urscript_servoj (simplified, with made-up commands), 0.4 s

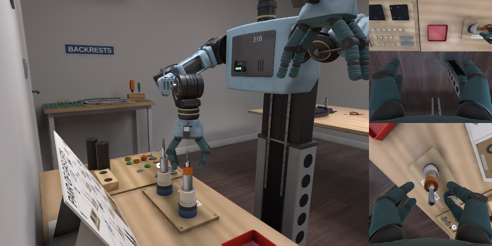R joints 63 5 -82 85 63 -92 113, 407 64 153, 0 0 -100, 82 -57 0, 60, tips 19 -38 131, 19 38 131, -19 37 132, -19 -38 131. L joints -37 87 67 126 106 -115 127, 321 372 412, 0 0 -100, 0 -100 0, 112, tips 19 66 131, 19 -66 131, -19 -66 131, -19 66 131. Torso joints 774. Base. Camera 758 632 416, -50 -84 -21, -86 51 0
right: servoj([1.1018, 0.0790, -1.4369, 1.4843, 1.0935, -1.6138, 1.9661])
right: rq_move(118)
right: set_thumb([0.019, -0.038, 0.131])
right: set_index([0.019, 0.038, 0.131])
right: set_middle([-0.019, 0.037, 0.132])
right: set_ring([-0.019, -0.038, 0.131])
left: servoj([-0.6501, 1.5140, 1.1712, 2.1989, 1.8564, -2.0138, 2.2160])
left: rq_move(0)
left: set_thumb([0.019, 0.066, 0.131])
left: set_index([0.019, -0.066, 0.131])
left: set_middle([-0.019, -0.066, 0.131])
left: set_ring([-0.019, 0.066, 0.131])
set_torso([0.774])
set_base([0.000, 0.000, 0.0000])

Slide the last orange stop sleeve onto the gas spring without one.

right: servoj([1.1626, 0.2867, -1.3582, 1.7570, 1.1963, -1.7222, 2.0120])
right: set_middle([-0.019, 0.038, 0.132])
left: servoj([-0.6495, 1.5159, 1.1717, 2.2001, 1.8585, -2.0138, 2.2191])
set_base([0.000, 0.000, -0.0001])
